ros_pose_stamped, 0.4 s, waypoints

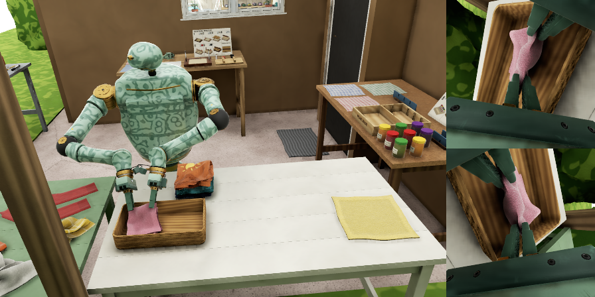R 586 -91 883, 67 16 -72, 74 -10 67, 7. L 587 -6 887, 67 -19 -72, -73 -4 -68, 7. Base. Camera 1706 243 1736, -88 4 -48, 7 100 -5
right_pose: {position: {x: 0.5862, y: -0.0911, z: 0.8827}, orientation: {x: 0.669, y: 0.644, z: 0.319, w: 0.190}}
right_gripper: {position: 0.0071}
left_pose: {position: {x: 0.5873, y: -0.0062, z: 0.8873}, orientation: {x: -0.645, y: 0.665, z: -0.326, w: 0.188}}
left_gripper: {position: 0.0072}
base: {forward: 0.0000, left: 0.0000, turn_left: 0.000}

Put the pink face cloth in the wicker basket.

right_pose: {position: {x: 0.5855, y: -0.0915, z: 0.8800}, orientation: {x: 0.675, y: 0.648, z: 0.304, w: 0.178}}
right_gripper: {position: 0.0073}
left_pose: {position: {x: 0.5871, y: -0.0055, z: 0.8840}, orientation: {x: -0.651, y: 0.669, z: -0.312, w: 0.175}}
left_gripper: {position: 0.0060}
base: {forward: 0.0001, left: -0.0005, turn_left: 0.000}
